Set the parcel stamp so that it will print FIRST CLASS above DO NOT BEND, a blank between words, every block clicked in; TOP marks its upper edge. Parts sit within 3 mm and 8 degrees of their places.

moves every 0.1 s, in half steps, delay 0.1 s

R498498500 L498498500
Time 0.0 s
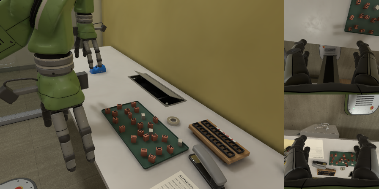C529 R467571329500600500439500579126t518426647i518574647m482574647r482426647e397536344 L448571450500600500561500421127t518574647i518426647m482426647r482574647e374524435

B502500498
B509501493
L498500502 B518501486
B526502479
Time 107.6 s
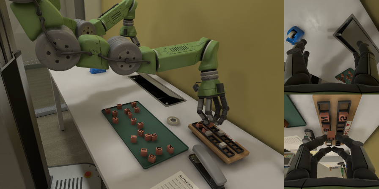C529 R574602393519589458590501544016t519484646i518515647m482507644r482493644e489545390 L485586537500600500595500470127t518574647i518426647m482426647r482574647e434549484

R529500497
R512502499502500498500
R504504500
hold
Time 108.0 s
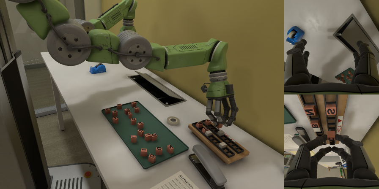C529 R580602393520589459590501544016t519484646i518515647m482507644r482493644e496541391 L484586537500600500595500470127t518574647i518426647m482426647r482574647e434549484

hold
hold
R498508500t500510496i500486495m500495498r500505498e502490502
R498516502500498500500t500519491i500473486m500482490r500517490
R498520502t500529484i500460475m500470480r500529480
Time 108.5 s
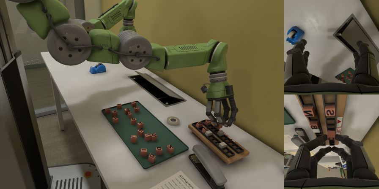C529 R581604393520589459590500544015t519484646i518515647m482507643r482493643e496540391 L484586537500600500595500469127t518574647i518426647m482426647r482574647e434549484

R496520500t500530483i500459473m500470479r500530479
R498514498i500459473m500470479
R498510498r500530480
R498508498i500458473
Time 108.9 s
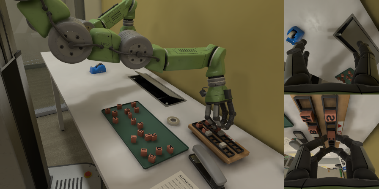C529 R581608394520589459589500545013t519486646i518515646m482504642r482495642e497541392 L484586537500600500595500469127t518574647i518426647m482426647r482574647e434549484

R498506500
R498502500
hold
hold
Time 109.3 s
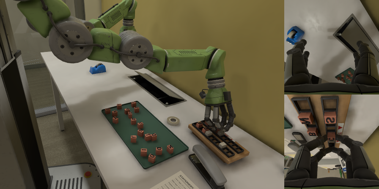C529 R581609394520589459589500545013t519485645i518515646m482504642r482495642e497541392 L484586537500600500595500470127t518574647i518426647m482426647r482574647e434549484

Rt500516493i500477489m500484491r500516491
Rt501500500i500499500m500499500r500501500
Rt500499500i500501500m500501500r500499500
Rt500499500i500501500m500501500r500499500
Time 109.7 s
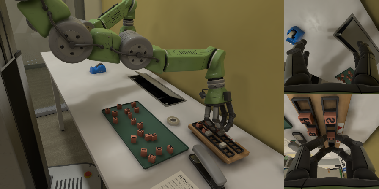C529 R581609394520589459589500545016t519484646i518516647m482506643r482493643e497541392 L484586537500600500595500470127t518574647i518426647m482426647r482574647e434549484

Rt500499499i500501499m500501499r500499499
R498496498t500498500i500502500m500502500r500498500
Rt500497500i500503500m500502500r500498500
R498494498i500502500m500502500r500498500
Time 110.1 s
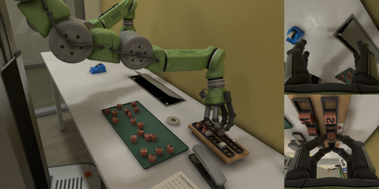C529 R581609394520589459589500545020t519482646i518518646m482508643r482491643e497541392 L484586537500600500595500470127t518574647i518426647m482426647r482574647e434549484

R498490498i500502500m500508502r500493502
R498482498t499502501i500497500m500505504r500495504
R496480498t499503500i500495500m500502503r500498503
R496480498t500504500m500499502r500501502
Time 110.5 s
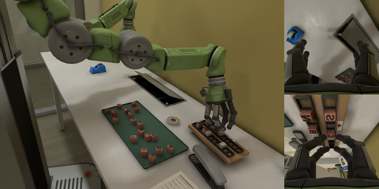C529 R581606394520589459589500545022t519481646i518519647m482514646r482486646e496540391 L484586537500600500595500470127t518574647i518426647m482426647r482574647e434549484

Rt500505500i500495500m500496500r500504500
Ri500495500m500495500r500504500
Rt500504500i500495500m500495500r500505500
Rt500505500i500495500m500495500r500504500
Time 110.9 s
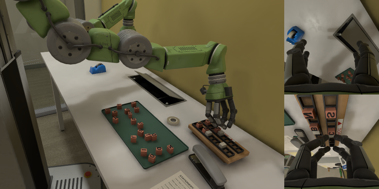C529 R580605394520589459589500545010t518486646i518513647m482510646r482489646e496540391 L484586537500600500595500470127t518574647i518426647m482426647r482574647e434549484

Ri500495500m500495500r500504500
Rt500504500i500495500r500505500
R498500500t500505500i500495500
R496510498
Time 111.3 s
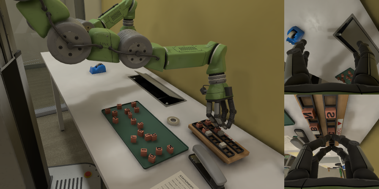C529 R581605394520589459589500545000t518491646i518507647m482506647r482493647e496540391 L484586537500600500595500470127t518574647i518426647m482426647r482574647e434549484

R497520496t500502499i500496498m500494498r500506498
R493526495t500505498i500491496m500490496r500510496
R491532495t500515492i500478488m500476487r500523487
R491532495t500525485i500464476m500463474r500537474
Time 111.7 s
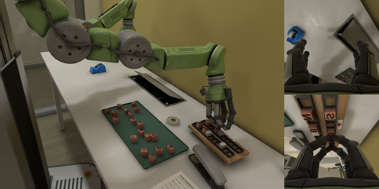C529 R580606394521589459589499545000t518493646i518506646m482506647r482494647e496540391 L484586537500600500595500470127t518574647i518426647m482426647r482574647e434549484

R493528495t501529481i500460470m500458467r500542467
R499506496
R502484498t501527482
R504480499
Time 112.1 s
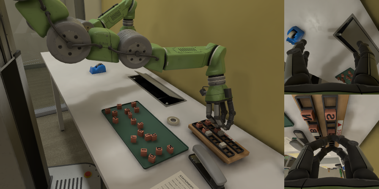C529 R581606394520589459589500545000t518495645i518504645m482505647r482495646e496540391 L485586537500600500595500469127t518574647i518426647m482426647r482574647e435549484

R500482500
Rr500540468
hold
R498498498
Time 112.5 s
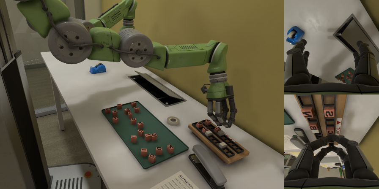C529 R581603394520589459589500545000t518495645i518504645m482505647r482495646e497539391 L484586537500600500595500470127t518574647i518426647m482426647r482574647e434549484

hold
R500500498
R500500498t500521487i500467478m500466475r500534476
Rt500515491i500476486m500474483r500525484
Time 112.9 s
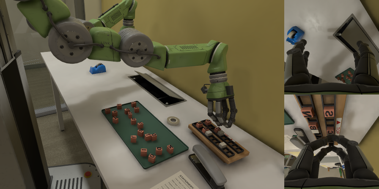C529 R581604394520589459589500545000t518495645i518504645m482505647r482495646e497539392 L485586537500600500595500470127t518574647i518426647m482426647r482574647e434549484

Rt500508495i500485492m500484490r500516490
Rt500501499i500495498m500494496r500506496
R498498498t500499499i500499499m500497498r500503498
R492498497t500498500i500501500m500499499r500501499
R482498496500502500500t500493500i500508501m500507500r500493500
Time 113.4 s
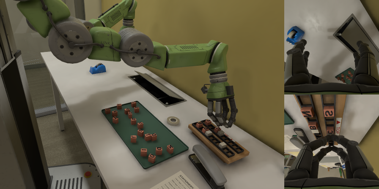C529 R581604394520589459589500545000t518492646i518505646m482506646r482494646e497539392 L484586537500600500595500470127t518574647i518426647m482426647r482574647e434549484

R460500495500506500500t500487501i500516502m500515501r500485501
R436498492500510500500t500486501i500517502m500517501r500483501
R411500489500514500500t500492500i500512500m500512500
R389500488500520500500t500497500i500505500r500495500e418538480
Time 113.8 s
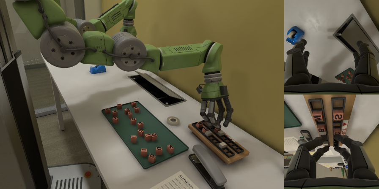C529 R574604393519589458591500541022t518480646i518518647m482518647r482482647e490543390 L485586537500600500595500470127t518574647i518426647m482426647r482574647e434549484

R371500486500524500500m500501500e406540476
R363500485498524502500t500501500r500501500
R361502485498524502500i500499500m500499500
R359502485500524502500
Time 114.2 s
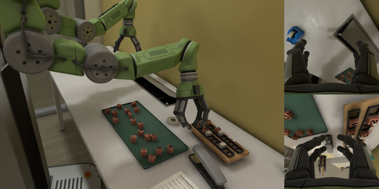C529 R548603390514589456596499528030t518477646i518523647m482523647r482477647e470551384 L484586537500600500595500470127t518574647i518426647m482426647r482574647e434548484

R361506485500526502500m500499500r500501500
R365514483500526502500
R379522485500522504500m500499500
R399530489500518504500t500501501m500499500r500501500e441500469
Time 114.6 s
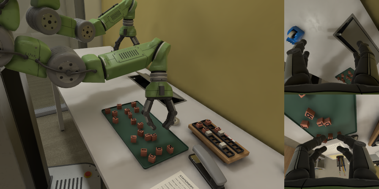C529 R519605387506589455599499511028t518478646i518522647m482522647r482478647e449551375 L484586537500600500595500470127t518574647i518426647m482426647r482574647e434548484

R424530493500514502500e459510477
R450526494500510502500e474510485
R474516495e489502493
R488506497e498500498
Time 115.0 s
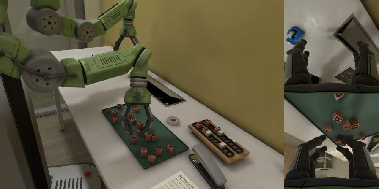C529 R503610385501589454600499501027t518479647i518522647m482521647r482479647e439552369 L484586537500600500595500469127t518574647i518426647m482426647r482574647e435549484

R496500498500502500500e500500500
Re502500500
hold
R498506500
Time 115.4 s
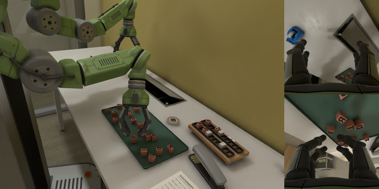C529 R501611385500589454600500500027t518479647i518522647m482521647r482479647e438552369 L484586537500600500595500469127t518574647i518426647m482426647r482574647e435549484

R498520500
R498528500
R498526500
R498516500500500500500t500506500i500494500m500495500r500505500
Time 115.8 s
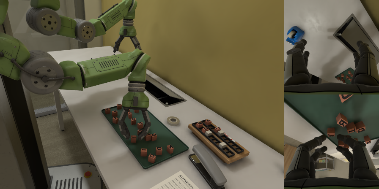C529 R501615385500589454600500500027t518479647i518522647m482521647r482479647e439553369 L484586537500600500595500470127t518574647i518426647m482426647r482574647e434549484

R498508500
R498502498t500506500i500494500m500495500r500505500
Rt500502499i500497499m500498499r500502499
R498500498t500505498i500492497m500494498r500506498
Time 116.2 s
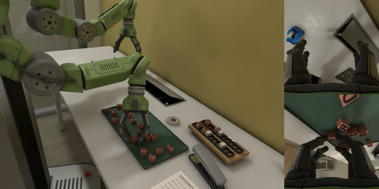C529 R501617385500589454600500500018t518484647i518518647m482517647r482483647e439554369 L484586537500600500595500470127t518574647i518426647m482426647r482574647e434549484

Rt500507496i500488495m500491496r500509496
Ri500489496m500492497
R498496500t500508497i500489496r500506498
R498488500
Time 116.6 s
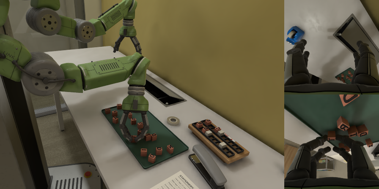C529 R501617385500589454600500500016t518485646i518516646m482509643r482491643e439554369 L484586537500600500595500470127t518574647i518426647m482426647r482574647e434549484

R498476498r500501500
R498466498
R504456500
R516446502500498500500
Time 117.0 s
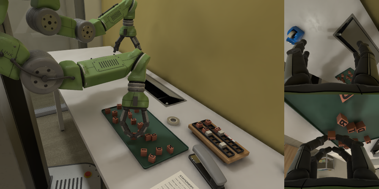C529 R501613385500589454600500500015t518485646i518516647m482508643r482493643e438552369 L484586537500600500595500470127t518574647i518426647m482426647r482574647e434549484

R534448502500494500500e524494515 Le500498500
R556458505498490500500
R581472510498486500500
R605484515500482500500
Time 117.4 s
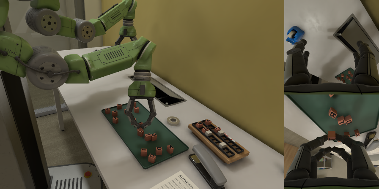C529 R508603386502589454600500504015t518485646i518516647m482508643r482493643e443550372 L484586537500600500595500470127t518574647i518426647m482426647r482574647e434549484

R623494517500478500500
R631498518500476498500
R635498519500474498500
R635498519502474498500
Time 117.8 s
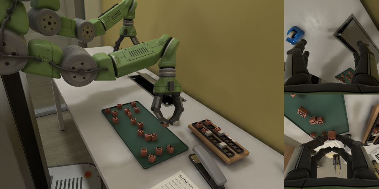C529 R533601390507588454598501518015t518485646i518516647m482508643r482493643e461551382 L485586537500600500595500470127t518574647i518426647m482426647r482574647e434548484

R633500518502474498500
R629502516502476496500
R615504514500478496500
R595506514500482496500
